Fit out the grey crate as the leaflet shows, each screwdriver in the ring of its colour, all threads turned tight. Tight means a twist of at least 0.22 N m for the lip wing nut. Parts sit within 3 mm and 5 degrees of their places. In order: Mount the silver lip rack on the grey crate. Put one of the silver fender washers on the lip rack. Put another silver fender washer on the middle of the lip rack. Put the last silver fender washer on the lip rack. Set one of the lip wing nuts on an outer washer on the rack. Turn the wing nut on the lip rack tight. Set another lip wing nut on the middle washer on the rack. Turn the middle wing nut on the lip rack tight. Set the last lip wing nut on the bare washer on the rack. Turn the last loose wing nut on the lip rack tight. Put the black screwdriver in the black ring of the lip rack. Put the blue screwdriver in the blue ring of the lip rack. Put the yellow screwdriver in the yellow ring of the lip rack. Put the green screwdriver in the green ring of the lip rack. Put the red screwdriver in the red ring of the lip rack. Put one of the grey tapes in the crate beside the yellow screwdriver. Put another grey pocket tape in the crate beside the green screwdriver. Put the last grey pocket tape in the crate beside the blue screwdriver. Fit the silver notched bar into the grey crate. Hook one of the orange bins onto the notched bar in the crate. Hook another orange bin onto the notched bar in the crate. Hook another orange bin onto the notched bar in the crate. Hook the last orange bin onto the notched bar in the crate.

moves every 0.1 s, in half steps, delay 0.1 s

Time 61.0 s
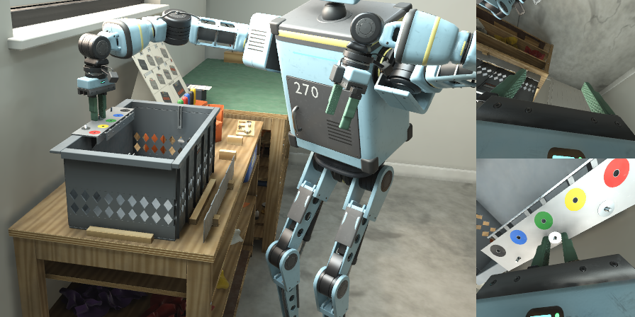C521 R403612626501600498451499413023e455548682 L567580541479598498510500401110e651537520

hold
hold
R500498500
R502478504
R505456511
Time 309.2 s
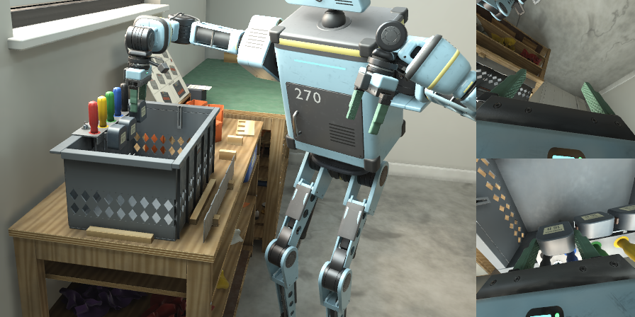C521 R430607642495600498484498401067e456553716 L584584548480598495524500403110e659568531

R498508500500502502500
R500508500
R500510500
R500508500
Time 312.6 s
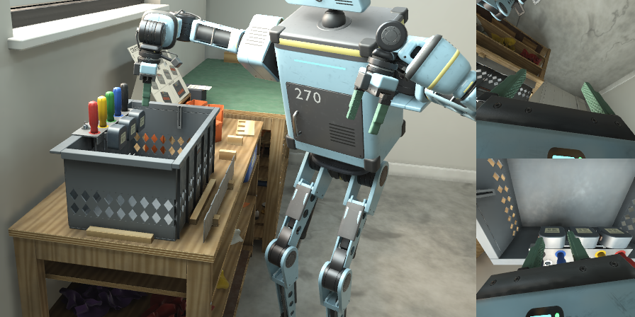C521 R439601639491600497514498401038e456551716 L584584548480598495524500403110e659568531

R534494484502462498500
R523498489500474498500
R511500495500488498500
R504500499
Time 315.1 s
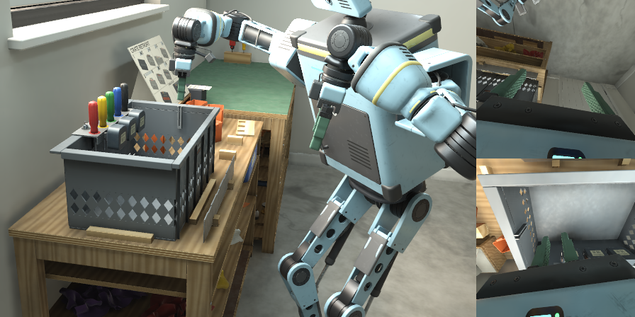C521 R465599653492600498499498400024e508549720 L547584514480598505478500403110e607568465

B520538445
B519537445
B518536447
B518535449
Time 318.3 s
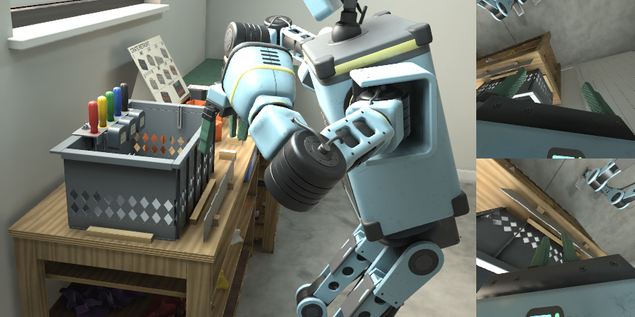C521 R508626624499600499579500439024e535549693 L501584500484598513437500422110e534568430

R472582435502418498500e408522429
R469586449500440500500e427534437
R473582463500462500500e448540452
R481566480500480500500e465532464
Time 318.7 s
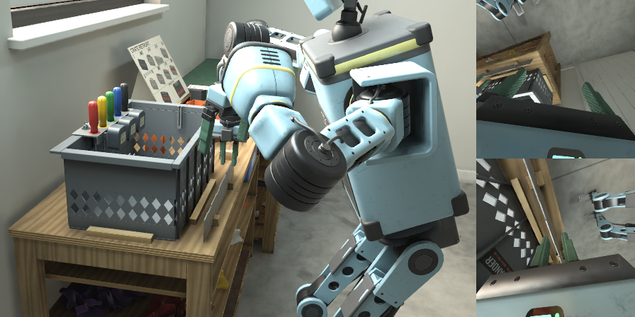C521 R503644612501600500598499482024e518556679 L501585500484598513437500422110e534568430

R489544491500492502500e481522478
R496524497e493514495
hold
R498500500500500500500
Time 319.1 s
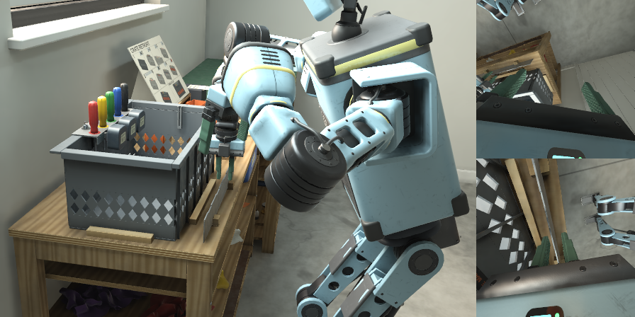C521 R501650611500600500599500486024e516559676 L501584500484598513437500422110e534568430

hold
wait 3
R500500502
R500498502
hold
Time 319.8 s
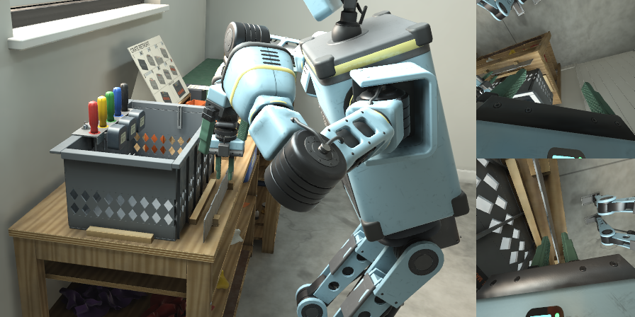C521 R501650611500600501599500486024e516559677 L501584500484598513437500422110e534568430

hold
hold
R496524501496504501500e498504496
R492544501494506499500e493506491
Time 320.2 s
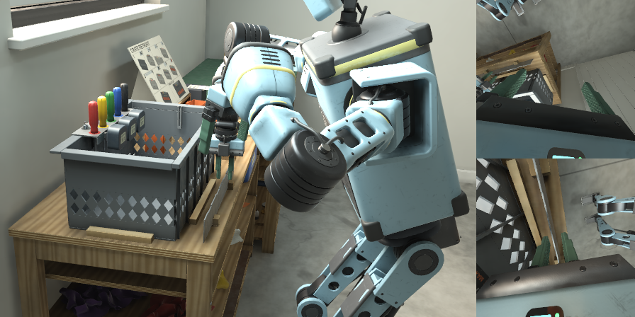C521 R501651611500600499599500485024e516559676 L501584500484598513437500422110e534568430

R492548501e488514483
R492540501498502500500
R496524499
hold
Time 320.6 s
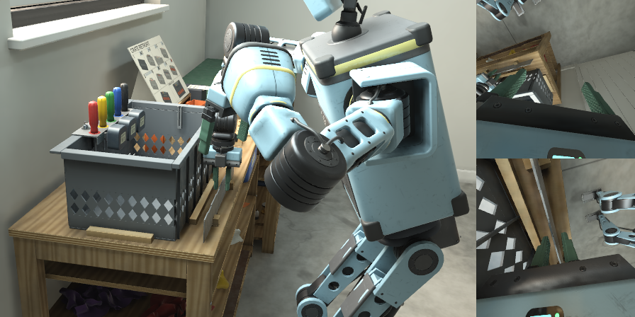C521 R499660611500600497599499483024e514562674 L501584500484598513437500422110e534568430

R500500500
R500500502500500500476
hold
hold
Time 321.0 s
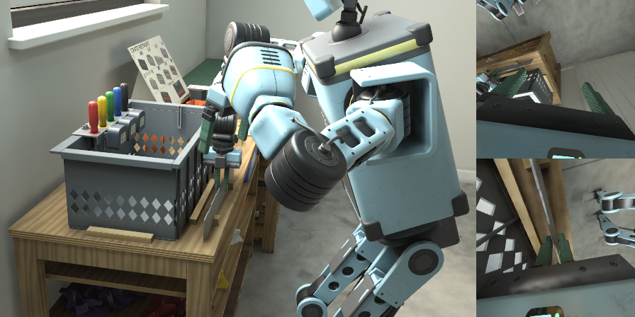C521 R499660611500600497599499483003e514562674 L501584500484598513437500422110e534568430

hold
hold
hold
R500476500
R502452500
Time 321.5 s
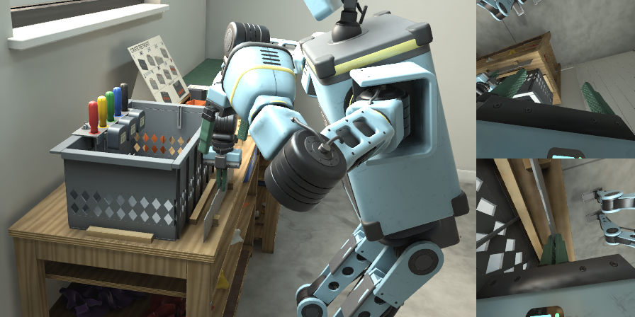C521 R499658611500600497598499483003e514561675 L501584500484598513437500422110e534568430

R510442497
R526448495
R551448491e516478516
R569444491
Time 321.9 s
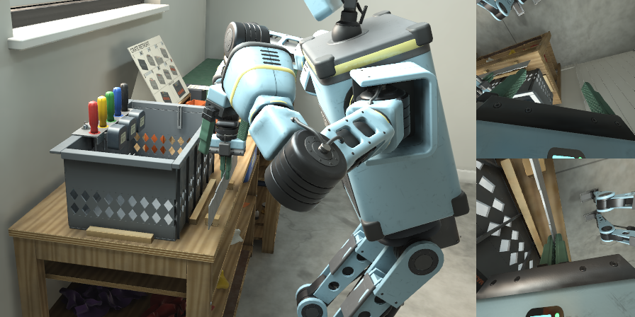C521 R505647610500600497599499483003e517554677 L501584500484598513437500422110e534568430

R552428493
R518412496
R476396501502500500500e524444513
R448388507e530448514
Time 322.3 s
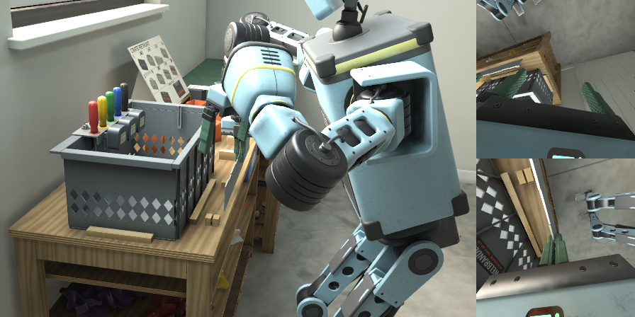C521 R510628609500600498599500483003e522544680 L501584500484598513437500422110e534568430

R435386508e527452509
R430386507e522452501
R424394508e511462493
R416400509e502468486
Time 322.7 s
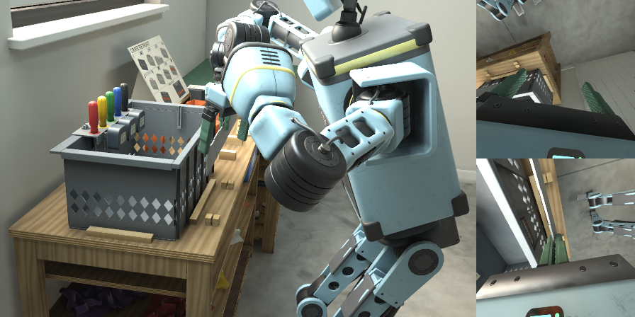C521 R495604611500600498599499483003e526534681 L501584500484598513437500422110e534568430

R403422512e489478475
R387446515e473488463
R375474516e460502455
R373496516e455512451
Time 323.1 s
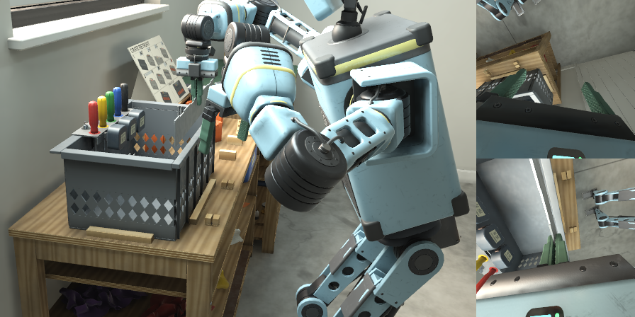C521 R472592615501600497599499484003e522532674 L501584500484598513437500422110e534568430

R385512515502500502500e453520448
R407514512e460524455
R439520508e470526470
R468524504e483530490
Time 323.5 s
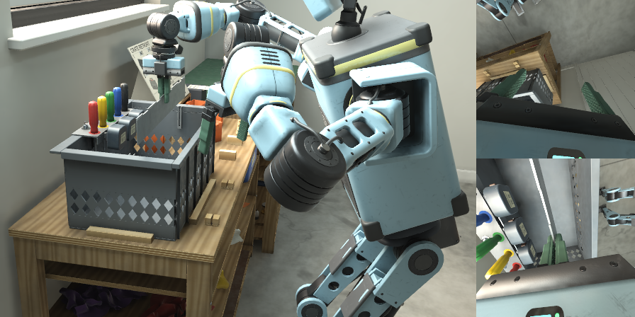C521 R452595617501600498599499484003e513537665 L501584500484598513437500422110e534568430

R488516502e490524499
Re498510502
R500500500
hold
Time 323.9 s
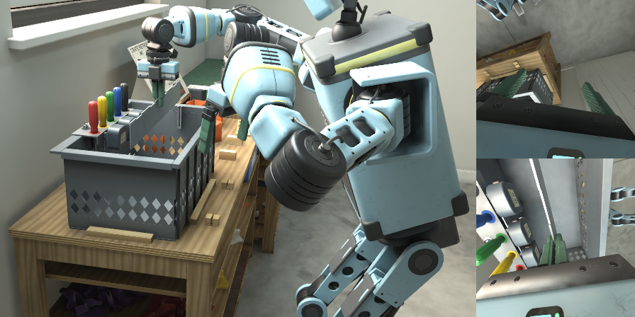C521 R451597618500600498599500484003e512540665 L501584500484598513437500422110e534568430

hold
hold
R500500502498500500500
R501504504496500501500
R502506504496502501500
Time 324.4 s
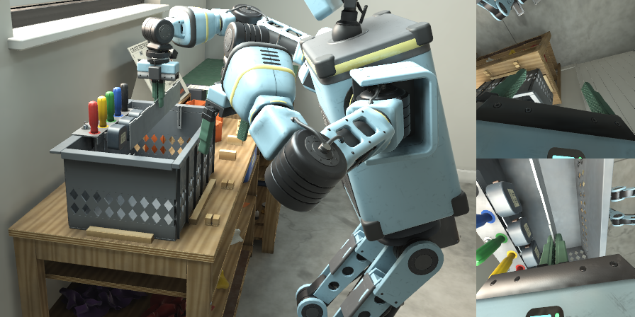C521 R451597618500600497599500484003e512540665 L501584500484598513437500422110e534568430

R502506504496502502500
R500508502496500502500
R500510502
R500510500
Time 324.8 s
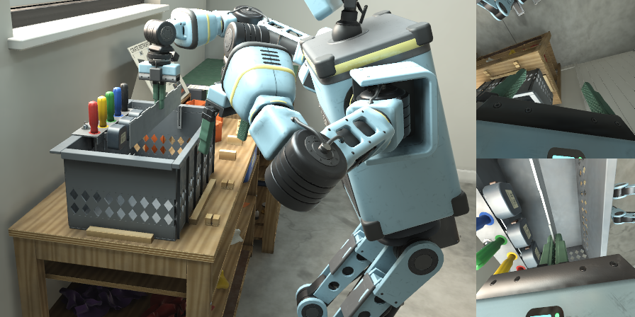C521 R451599619499600495599501483003e513541667 L501584500484598513437500422110e534568430

R500508500
R500508502
R502508504
R502508504
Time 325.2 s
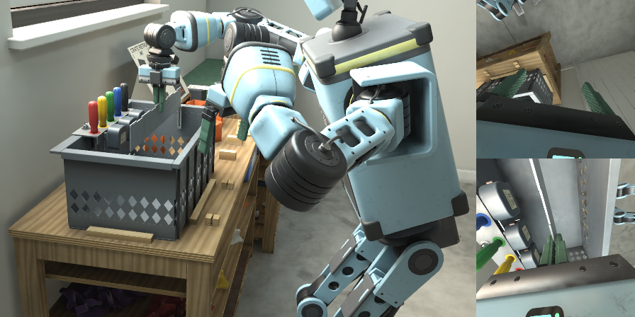C521 R451601619499600495599501483003e513542668 L501584500484598513437500422110e534568430

R500510502
R500510500
R500510500
R500508500
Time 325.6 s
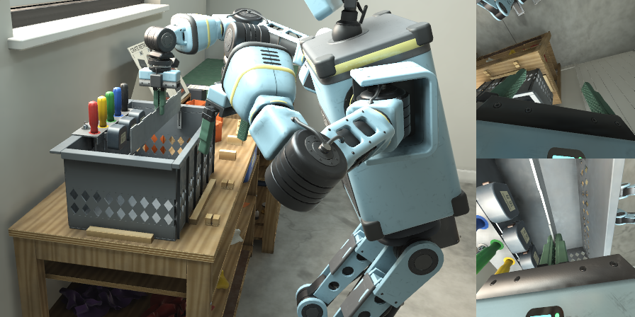C521 R451604619499600495599500483003e513543668 L501584500484598513437500422110e534568430

R500508500502500500500
R500508498
R500508498504500499500
R500508498
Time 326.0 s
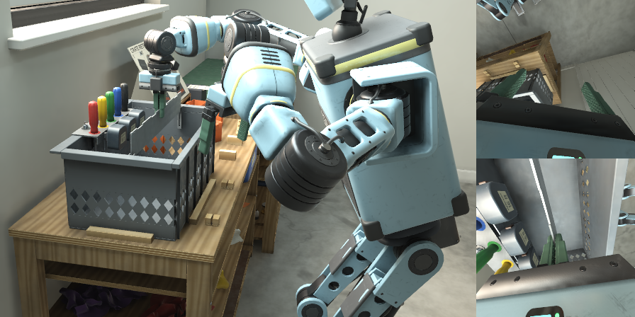C521 R451606619499600496599500483003e512544667 L501584500484598513437500422110e534568430

R499508496502500500500
R500506498502500500500
hold
hold
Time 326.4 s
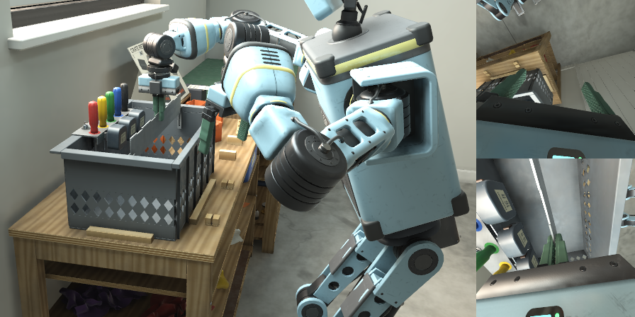C521 R451608619499600498599501483003e511544666 L501584500484598513437500422110e534568430

hold
R500512498
R500524498
R502530500
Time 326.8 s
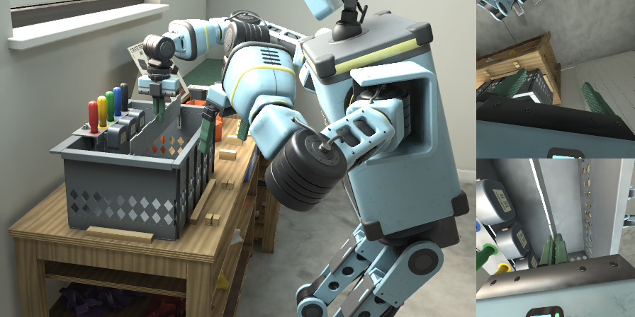C521 R451611618499600498599500483003e511545666 L501584500484598513437500422110e534568430

R502526500
R500524500
R500522498
R500512498
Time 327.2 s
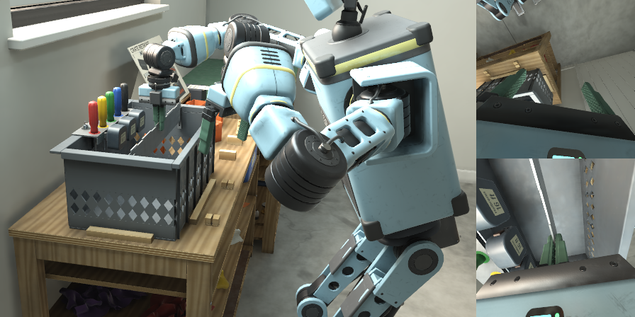C521 R451616618499600498599500483003e510548666 L501584500484598513437500422110e534568430

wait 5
R500498498
hold
hold
R502500498
R502504498
R500508498
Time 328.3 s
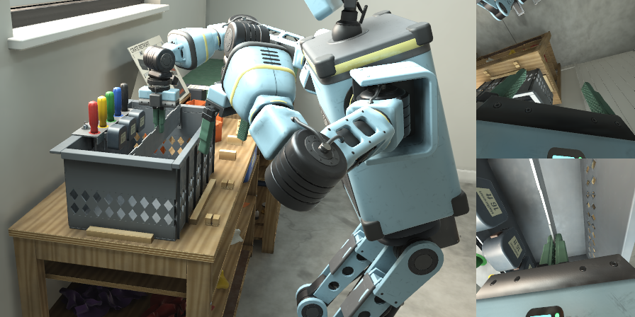C521 R451617618499600498599501483003e510548666 L501584501484598513437500422110e534568430

R500508498
R500508498
R502508498
R502508498
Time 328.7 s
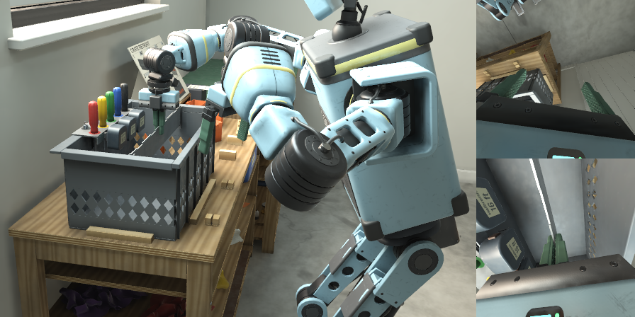C521 R451619618499600498599501483003e510549666 L501584501484598513437500422110e534568430

R500498500500500500500
R500498498
hold
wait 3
R500500498500500500517
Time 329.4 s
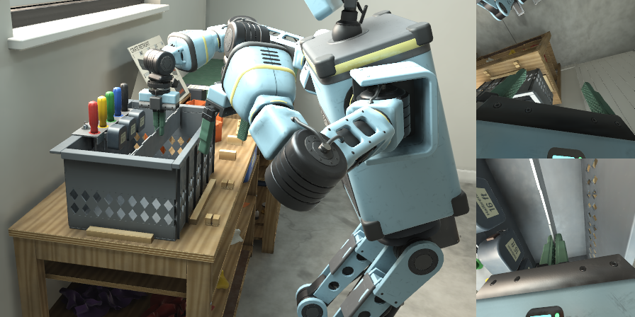C521 R451619618499600498599501483003e510549666 L501584500484598513437500422110e534568430

hold
hold
hold
hold
R500484500
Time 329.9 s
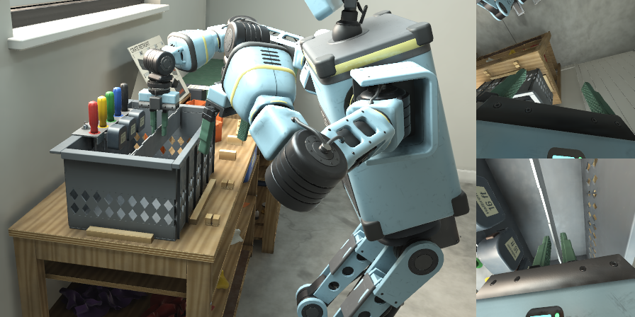C521 R451619618499600498599501483020e510549666 L501584500484598513437500422110e534568430

R500458500
R507444511500504500500
R518446528502510500506
R535456556502526500500
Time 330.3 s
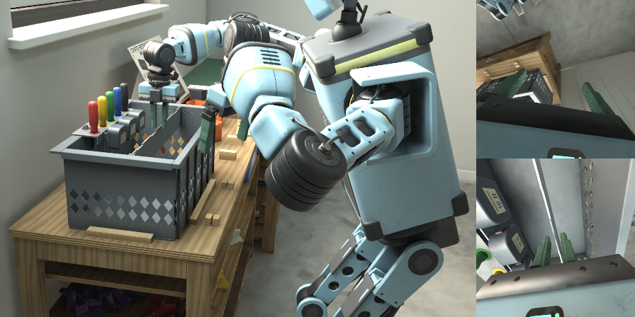C521 R452610620499600498598501481020e513544668 L501584500484598513437500422110e534568430

R553464582500544500500
R565478599500560500500e573492585
R568490604502570500500e581502584
R568496604502576498500e585510578
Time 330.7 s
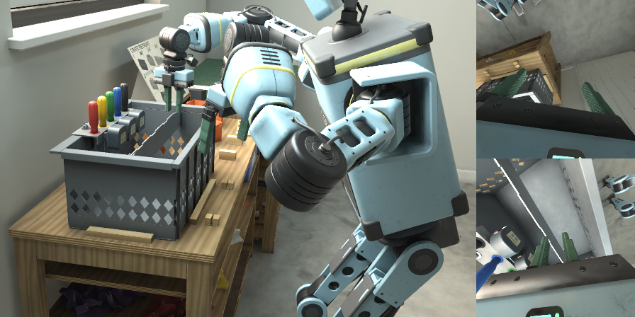C521 R464604637498600499585501448026e528541685 L501584500484598513437500422110e534568430

R570498606502578498500e590518573
R570500606502578500500
R570500606502578500500
R570498606502578500500
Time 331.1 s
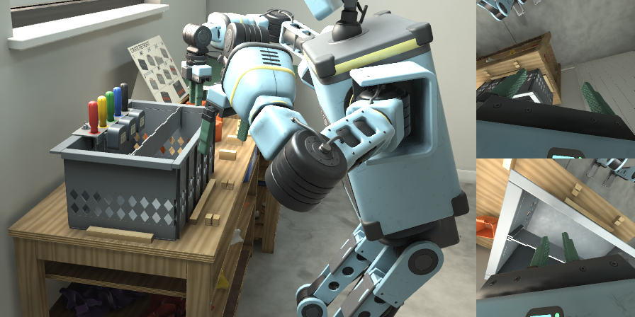C521 R479604660499600500543501410026e548546700 L501584500484598513437500422110e534568430

R570500606502578498500
R568508604500576500500
R568520602500576500500
R565540597502570498500
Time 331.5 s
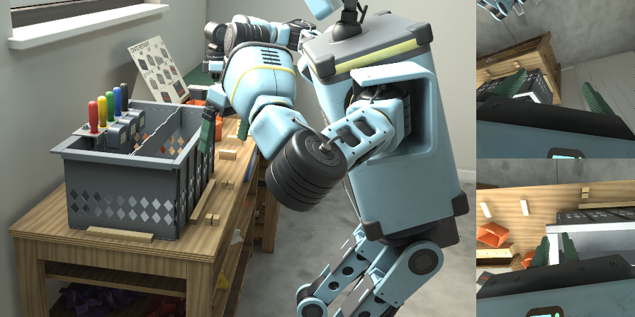C521 R494605683499600500486500401026e569558707 L501584500484598513437500422110e534568430

R558560587502560498500
R550568574502548500500
R542564561502534500500e550540500
R530548547502522500500e534524498
